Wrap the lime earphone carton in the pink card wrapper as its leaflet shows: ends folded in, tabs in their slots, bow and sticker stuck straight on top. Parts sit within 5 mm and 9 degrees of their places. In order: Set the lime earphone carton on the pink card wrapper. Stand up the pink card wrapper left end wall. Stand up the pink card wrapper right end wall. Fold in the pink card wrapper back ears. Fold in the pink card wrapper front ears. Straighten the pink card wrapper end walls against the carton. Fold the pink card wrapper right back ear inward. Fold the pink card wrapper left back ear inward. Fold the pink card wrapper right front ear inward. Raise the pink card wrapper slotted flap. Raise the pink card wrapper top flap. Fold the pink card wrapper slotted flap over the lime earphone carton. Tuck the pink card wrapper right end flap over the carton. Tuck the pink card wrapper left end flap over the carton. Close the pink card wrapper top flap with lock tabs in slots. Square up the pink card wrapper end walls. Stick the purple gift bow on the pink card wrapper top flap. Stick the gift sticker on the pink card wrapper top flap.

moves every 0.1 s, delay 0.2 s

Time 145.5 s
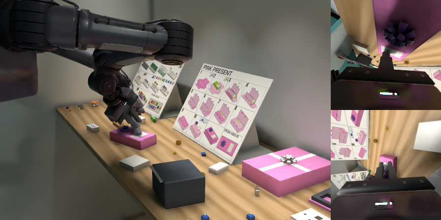C516 R475593540542576549451565441012e504518462 L474609558536573442562528573000e382522577

R501499500499500501518 L495486504502500501530
R507496502494500505500 L491477510507502503500
R512493504490500509500 L486474516512503505500
R511494504491500509500 L486479516512503505500e500470503
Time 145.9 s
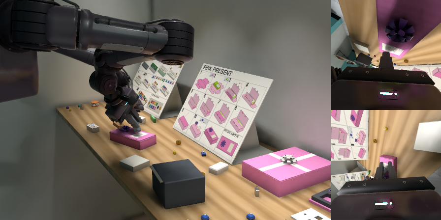C516 R477593541539580546449560439012e504517462 L472604561533577445562526574000e380517579

R507497503493500507500 L487486515510503505500
R505498503494500506500e499492505 L487489515509502505500
R504497503494500505500e499488508 L487490514508502504500
R502498501 L486492515508502504500
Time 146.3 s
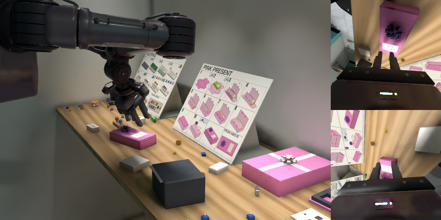C516 R480592542530588536443547433030e505515461 L467598567526586456563519575028e379508580

L486494515509501504500
L487494514509501504500
L486495514509502505500
L482495517511502506500
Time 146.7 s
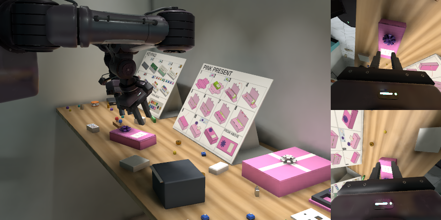C516 R481591543527591532442542431030e505512463 L460595574519593467564514576030e378502581

L479496518513501506500
L485497512509501504500
L493499504
L498500500
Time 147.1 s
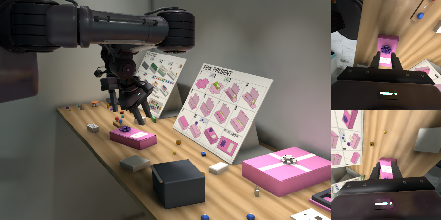C516 R481591543527590533442543431030e505512463 L453593581510598482564507576030e377496580

hold
hold
hold
hold
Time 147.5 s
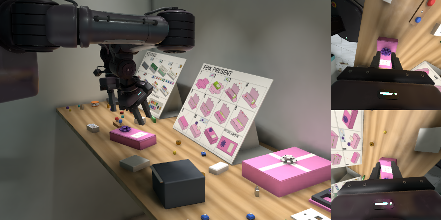C516 R481591543528590533442543431030e505512463 L452593581509598483565507576030e377495580

hold
hold
hold
hold
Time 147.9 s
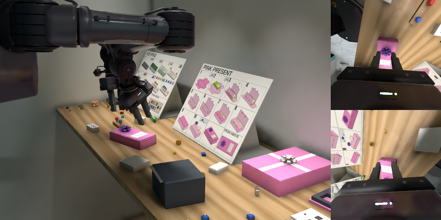C516 R481591543528590533442543431030e505512463 L452593581509598483565507576030e377495580

hold
hold
hold
hold
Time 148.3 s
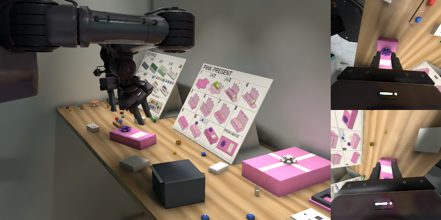C516 R481591543528590533442543431030e505512463 L452593581509598483565507576030e377495580

done
